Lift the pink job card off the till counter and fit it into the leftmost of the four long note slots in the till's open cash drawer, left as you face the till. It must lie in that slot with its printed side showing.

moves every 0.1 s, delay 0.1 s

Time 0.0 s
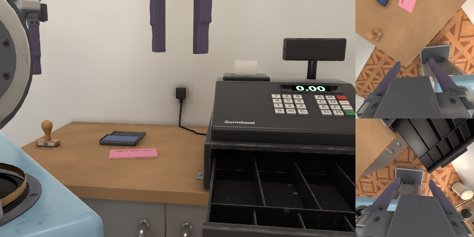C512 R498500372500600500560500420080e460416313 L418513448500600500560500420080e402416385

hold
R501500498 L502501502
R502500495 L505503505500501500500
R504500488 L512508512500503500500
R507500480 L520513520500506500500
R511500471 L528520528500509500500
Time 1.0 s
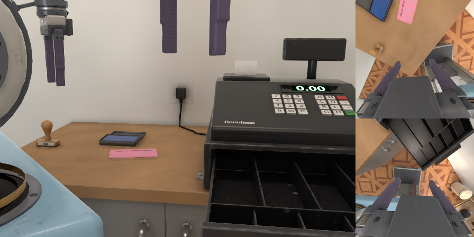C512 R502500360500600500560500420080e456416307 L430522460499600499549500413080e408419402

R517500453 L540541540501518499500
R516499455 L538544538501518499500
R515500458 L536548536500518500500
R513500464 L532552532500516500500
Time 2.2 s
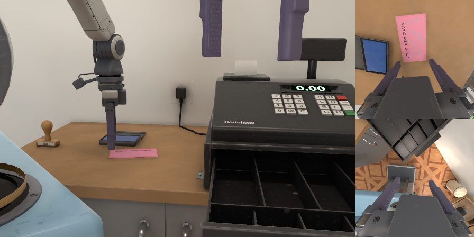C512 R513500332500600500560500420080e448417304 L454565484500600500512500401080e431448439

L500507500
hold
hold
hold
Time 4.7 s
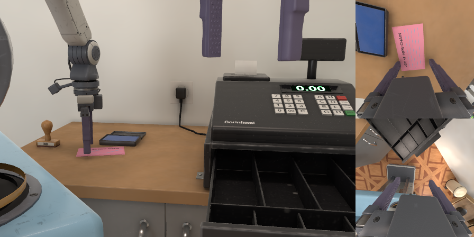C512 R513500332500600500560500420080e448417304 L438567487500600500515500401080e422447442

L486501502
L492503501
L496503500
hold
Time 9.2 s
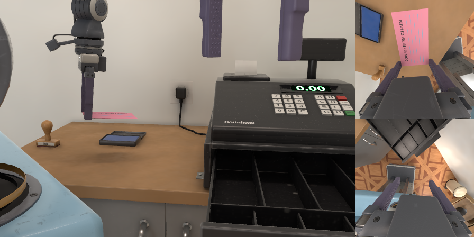C512 R513500332500600500560500420080e448417304 L443539466491600499534502406076e421429420

L532467446498483508500
L534470446499482508500
L536473445499481508500
L537475444498481508500
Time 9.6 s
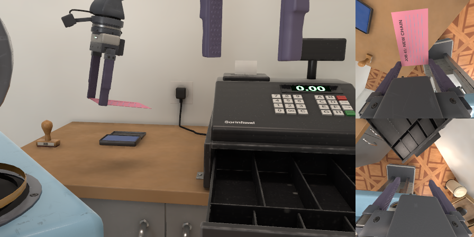C512 R513500332500600500560500420080e448417304 L454528448483598495551505414076e424424408

L538477444498481509500
L539479444498481509500
L540482444498481509500
L542484444498481509500
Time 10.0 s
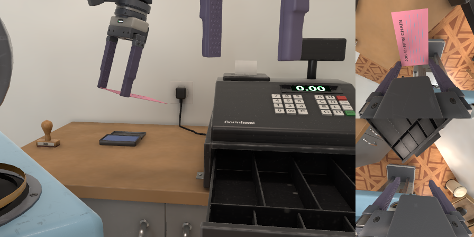C512 R513500332500600500560500420080e448417304 L465522432476596490566509425076e429424401

L543487443498481508500
L544489443498481508500
L545492444499482508500
L546494445499482508500
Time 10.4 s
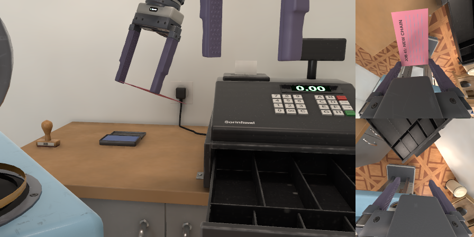C512 R513500332500600500560500420080e448417304 L481516411469593482580516443076e438427398

L547498447499483508500
L549502448498484507500
L550507450498485507500
L552512453499486506500
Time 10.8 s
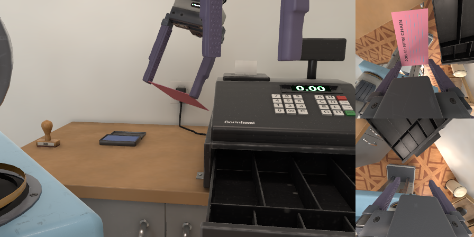C512 R513500332500600500560500420080e448417304 L496516394464590475588523459076e450434394

L551520460499487506500
L550527468499488505500
L542533480499491503500
L533535492
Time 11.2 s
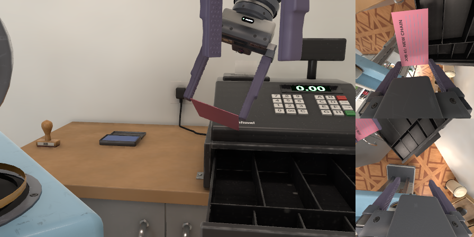C512 R513500332500600500560500420080e448417304 L513522381462587469591530471076e465447391

L522532501
L514527506
L508519507
L504513507
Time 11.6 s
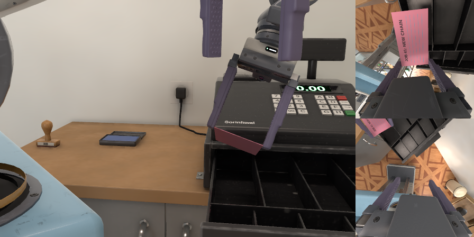C512 R513500332500600500560500420080e448417304 L520532381462587467592530474076e473460392

L502508505
L500505503
L500503502
hold
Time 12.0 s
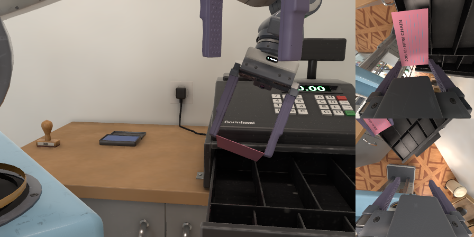C512 R513500332500600500560500420080e448417304 L521535382463587467592530474076e474463393

hold
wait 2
L500502500
L500504500
L500509500
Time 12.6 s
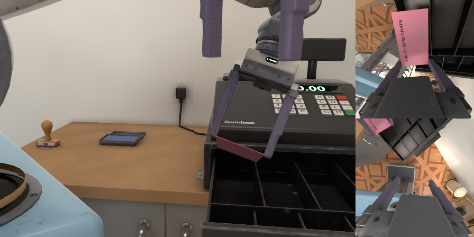C512 R513500332500600500560500420080e448417304 L521536383463587467592530474076e474463393

L499514501
L499519501
L500523500
L500523500499498497500
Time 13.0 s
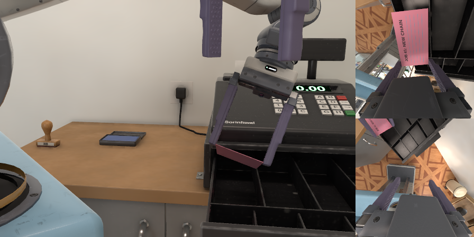C512 R513500332500600500560500420080e448417304 L521540383463587467592530474076e475464393

L500522499499497493500
L500519499499496490500
L500515498499496490500
L500513499499496492500
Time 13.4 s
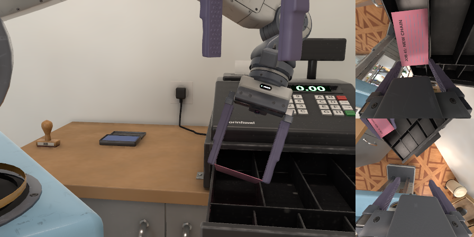C512 R513500332500600500560500420080e448417304 L521547382468588465594524476076e474463394

L500510500499497493500
L500508500499498495500
L500506500
hold
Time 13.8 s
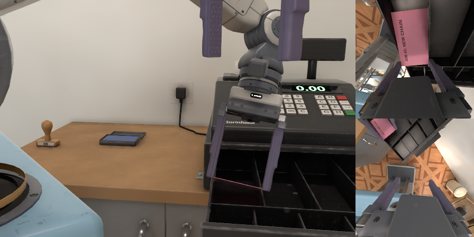C512 R513500332500600500560500420080e448417304 L521550382477590463596516479076e472458394

L500501500500499499500
hold
hold
hold
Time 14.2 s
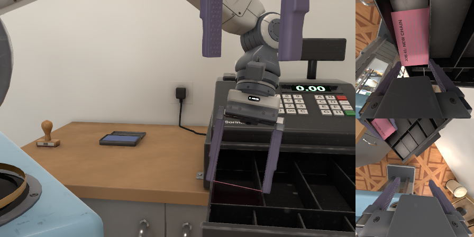C512 R513500332500600500560500420080e448417304 L521552382479590463597514480076e472458394

hold
L500500499500500500504
hold
hold
L500500500
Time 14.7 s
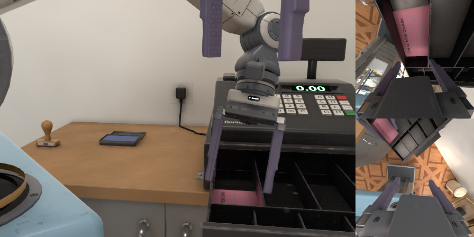C512 R513500332500600500560500420080e448417304 L521552382479590463597514480080e471458394

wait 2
L500495500
L500489500
L500479498
L501470497
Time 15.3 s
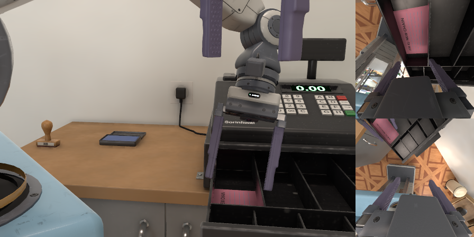C512 R513500332500600500560500420080e448417304 L521550382479590463597514480080e471457394

L502462493
L503458491
L503461489
L503467490
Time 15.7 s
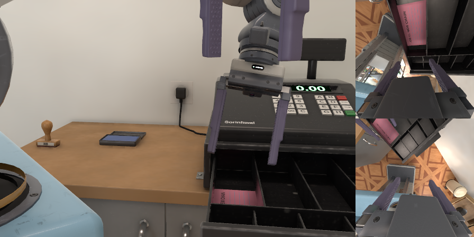C512 R513500332500600500560500420080e448417304 L522538380479591463597514480080e468453393

L503475491
L502483493
hold
L501496498
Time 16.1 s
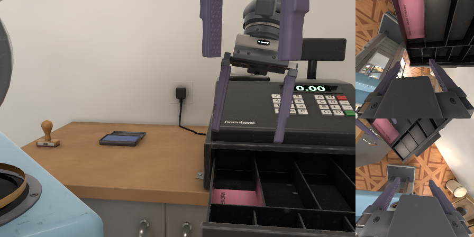C512 R513500332500600500560500420080e448417304 L523530377479591463597514480080e467450391

hold
hold
hold
hold
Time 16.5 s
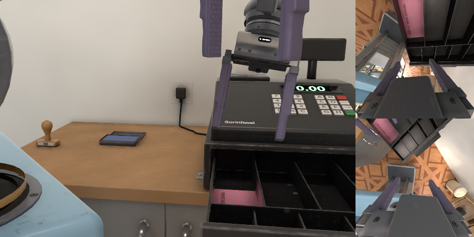C512 R513500332500600500560500420080e448417304 L523529377479590463597514480080e467450391

hold
hold
hold
hold
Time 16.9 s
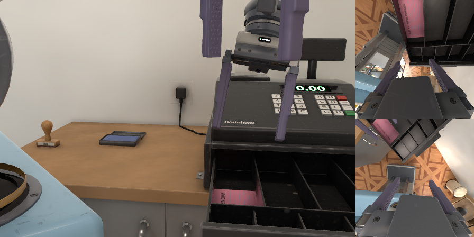C512 R513500332500600500560500420080e448417304 L523529377479590463597514480080e467450391

hold
hold
hold
hold
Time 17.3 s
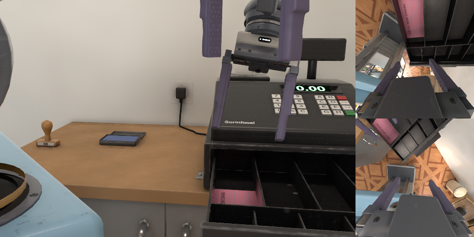C512 R513500332500600500560500420080e448417304 L523529377479590463597514480080e467450391

done
